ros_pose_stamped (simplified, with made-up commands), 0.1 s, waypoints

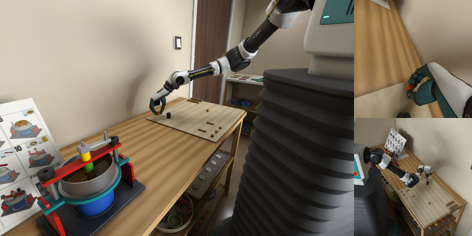R 387 -566 59, 1 -1 -100, 99 -14 1, 13, tips 15 34 124, 23 63 125, 6 61 125, -10 40 62, -21 39 55. Base. Camera 552 308 425, -27 -87 -41, -96 29 2
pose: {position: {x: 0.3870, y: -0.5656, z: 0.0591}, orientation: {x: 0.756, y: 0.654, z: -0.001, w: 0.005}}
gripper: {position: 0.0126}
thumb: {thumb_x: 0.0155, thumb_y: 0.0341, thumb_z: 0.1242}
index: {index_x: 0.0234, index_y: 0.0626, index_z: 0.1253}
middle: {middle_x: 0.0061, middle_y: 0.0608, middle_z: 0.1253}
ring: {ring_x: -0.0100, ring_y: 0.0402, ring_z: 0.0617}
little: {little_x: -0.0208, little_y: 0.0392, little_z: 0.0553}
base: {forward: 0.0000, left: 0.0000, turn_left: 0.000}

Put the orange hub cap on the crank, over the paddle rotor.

pose: {position: {x: 0.3869, y: -0.5657, z: 0.0710}, orientation: {x: 0.757, y: 0.653, z: -0.006, w: 0.004}}
gripper: {position: 0.0000}
thumb: {thumb_x: 0.0157, thumb_y: 0.0412, thumb_z: 0.1222}
index: {index_x: 0.0228, index_y: 0.0589, index_z: 0.1243}
middle: {middle_x: 0.0060, middle_y: 0.0559, middle_z: 0.1233}
ring: {ring_x: -0.0101, ring_y: 0.0403, ring_z: 0.0600}
little: {little_x: -0.0202, little_y: 0.0391, little_z: 0.0551}
base: {forward: -0.0002, left: -0.0002, turn_left: 0.000}
